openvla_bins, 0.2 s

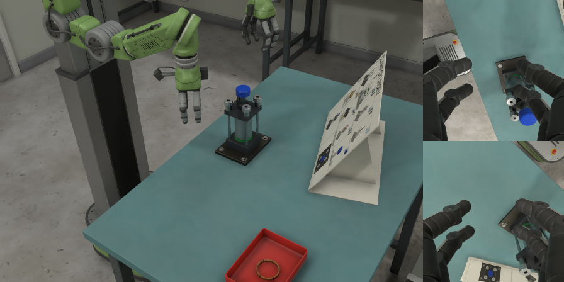R -56 -82 1277, 5 79 61, -3 -61 79, 52, tips 18 -34 147, 18 34 147, -18 34 147, -18 -34 146. L 156 -316 1457, 6 79 61, 62 45 -65, 52, tips 19 34 147, 18 -34 146, -18 -35 146, -18 35 147. Base. Camera 935, -5 -79 -61

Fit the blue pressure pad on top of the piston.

128 128 128 128 128 128 105 128 128 128 128 128 128 128 128 128 128 128 128 131 124 134 128 128 128 106 128 128 128 128 128 128 128 128 128 128 128 128 128 128 128
